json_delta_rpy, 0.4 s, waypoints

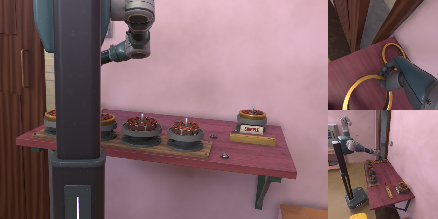R 627 53 58, -26 -2 -97, 96 9 -26, 6, tips 15 34 125, 23 54 125, 6 54 124, -10 42 56, -22 42 51. Base. Camera -1071 -97 478, 96 -14 -24, -13 -99 4

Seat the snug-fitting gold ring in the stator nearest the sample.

{"arm": {"position": {"x": -44.6, "y": -58.3, "z": 55.5}, "rotation": {"roll": 0.0, "pitch": 4.1, "yaw": -4.4}, "grip": 0.00, "thumb": {"thumb_x": 1.8, "thumb_y": 22.1, "thumb_z": -8.7}, "index": {"index_x": -1.9, "index_y": -8.6, "index_z": -3.3}, "middle": {"middle_x": 0.4, "middle_y": -6.8, "middle_z": -3.0}, "ring": {"ring_x": -0.4, "ring_y": 0.3, "ring_z": -0.3}, "little": {"little_x": 0.3, "little_y": 0.1, "little_z": -0.2}}}
